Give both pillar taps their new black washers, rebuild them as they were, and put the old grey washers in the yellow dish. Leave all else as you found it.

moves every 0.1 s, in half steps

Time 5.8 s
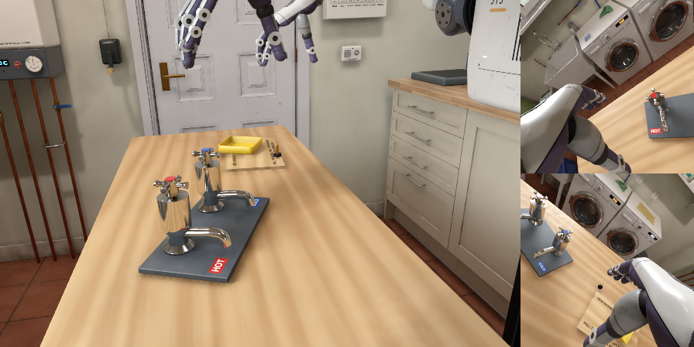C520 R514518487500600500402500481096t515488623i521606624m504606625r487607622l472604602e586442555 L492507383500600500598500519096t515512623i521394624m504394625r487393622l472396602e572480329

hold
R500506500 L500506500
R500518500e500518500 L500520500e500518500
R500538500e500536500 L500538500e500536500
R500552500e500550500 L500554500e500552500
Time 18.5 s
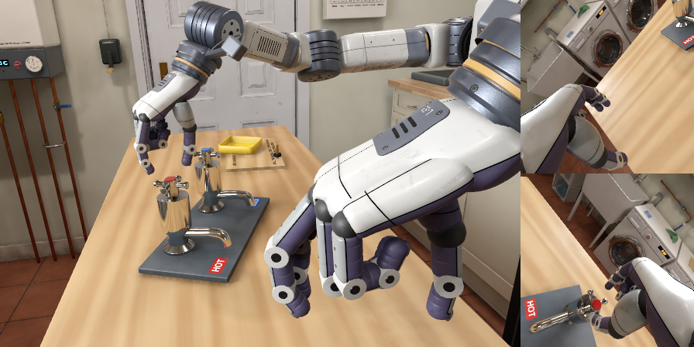C520 R462549400500600500415500447029t515517624i515577625m506543574r490540566l479539560e530517479 L518542307500600500599500485077t515499624i523407625m506407625r490460566l479461559e621512300

R500510500
hold
hold
hold
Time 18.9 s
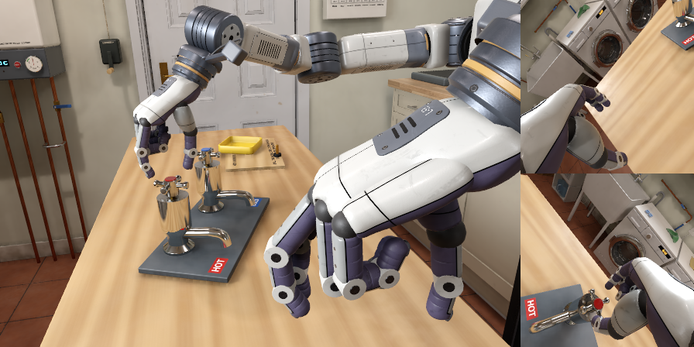C520 R462550400500600500415500447030t515516624i515577625m506544574r490540566l478539560e530518479 L518542307500600500599500485077t515499624i523407625m506407625r490460566l479461559e621512300

R500508503t500506500i500495500
R501520504
R501532504t500505500i500495500
R501536502t500504500i500495500 L500500500
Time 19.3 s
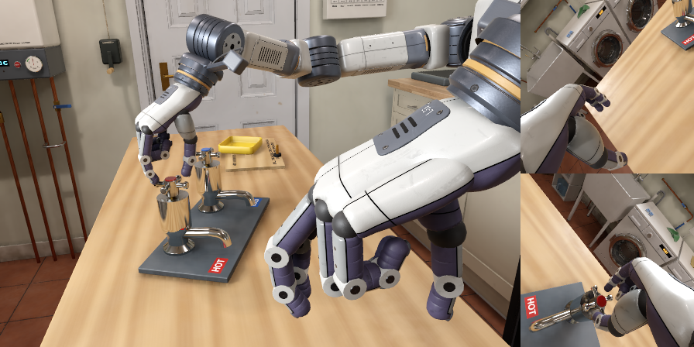C520 R462554401500600500415500447022t515521624i515572625m506544574r490540566l478539560e530520481 L518542307500600500599500485077t515499624i523407625m506407625r490460566l479461559e621512300

R500532500t500504500i500495500
R500522500t500504500i500495500
R500512500t500504500i500495500
Rt500504500i500495500
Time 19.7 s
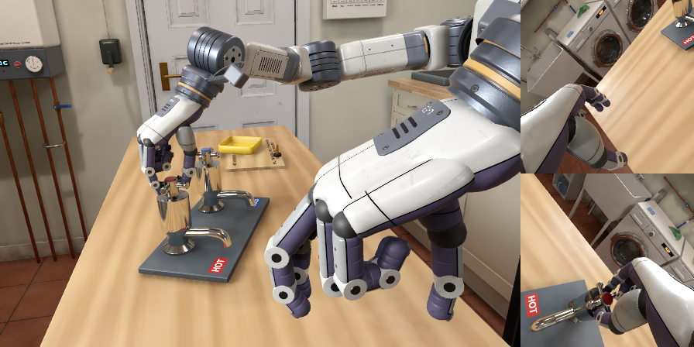C520 R462558401500600500415500447014t515526624i515566626m506544574r490540566l478539560e530523481 L518542307500600500599500485077t515499624i523407625m506407625r490460566l479461559e621512300

Rt500504500i500495500
Rt500505500i500494500
Rt500505500i500500499
Rt500505500i500500499
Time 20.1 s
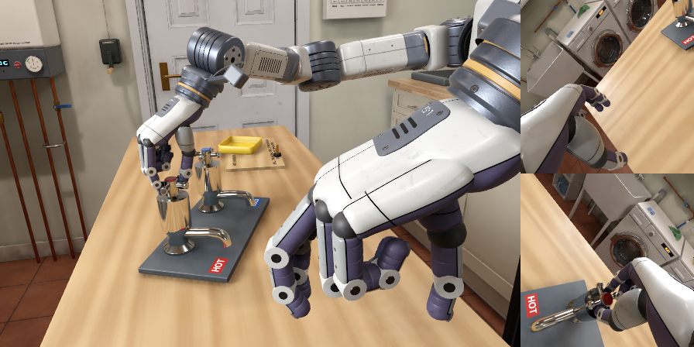C520 R462558401500600500415500447009t515530625i515565626m506544574r490540566l478539560e530523481 L518542307500600500599500485077t515499624i523407625m506407625r490460566l479461559e621512300

Rt501508498i502488497
Rt503524491i505471490m500500497r500500497l500500498
Rt505537481i508459479l501500497
Rt505540478i509458475m500500497r500500497
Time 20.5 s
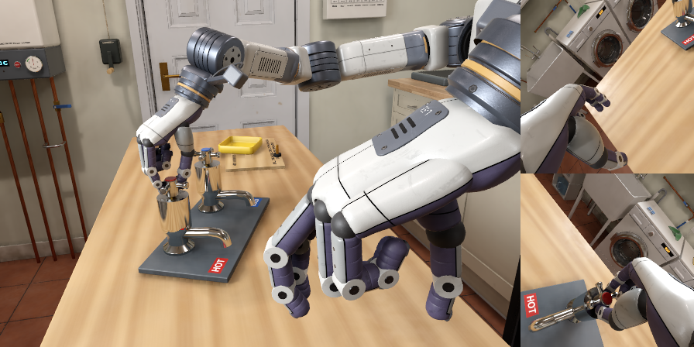C520 R461558401500600500415500447005t515533624i515561625m506544571r490540563l479539558e530523481 L518543307500600500599500485077t515499624i523407625m506407625r490460566l479461559e621512300

Rt505541478i509458475m500500497r500500497l501501497
R502496496m500500497r500500497
R502490496m500500497r500500497l500500498
R502484496m500500497r500500497l500500498
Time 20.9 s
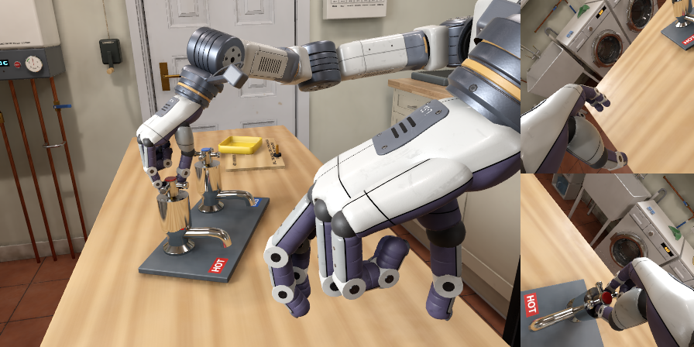C520 R462558401500600500415500447005t515533624i515562626m506544568r490540560l479540555e530523481 L518543307500600500599500485077t515499624i523407625m506407625r490460566l479461559e621512300

R502478496e499484498
R502472496m500500497r500501497l500501498e498478497
R503464498
R503468498m500500497l500501498
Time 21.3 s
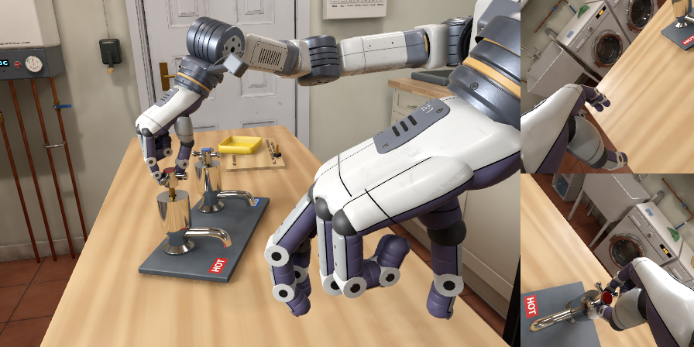C520 R462553401500600500415500447004t514534624i516562626m507544565r490541557l478541552e530520481 L518542307500600500599500485077t515499624i523407625m506407625r490460566l479461559e621512300

R500474497
R500480500t507539478m500501498r499501499
R500488503
hold
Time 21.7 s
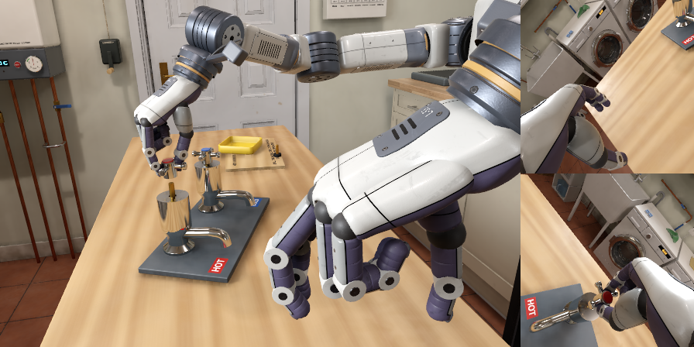C520 R462550401500600500415500447004t514534624i516562626m507545562r490542556l478541551e530518480 L518543307500600500599500485077t515499624i523407625m506407625r490460566l479461559e621512300

hold
hold
R518494504t507535482i508459478r500501499
R540492513t506529487i507465483
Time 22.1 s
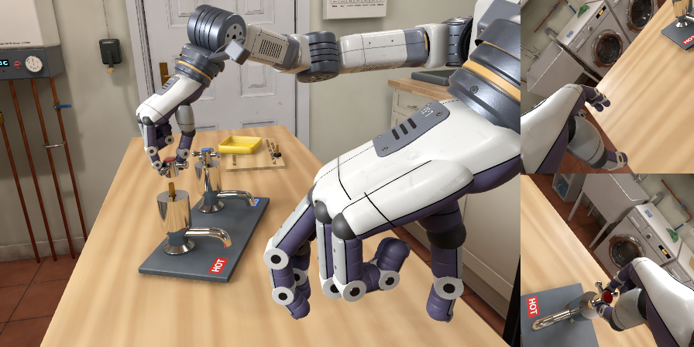C520 R464549401500600500415500447004t515534624i516563626m507545562r490542556l478542551e529518481 L518543307500600500599500485077t515499624i523407625m506407625r490460566l479461559e621512300

R571510524t505525489i506469486
R591534531t503522491i505472488r500501500
R604556534t502521492i505474490e503544583
R604566534t502519493i504476491
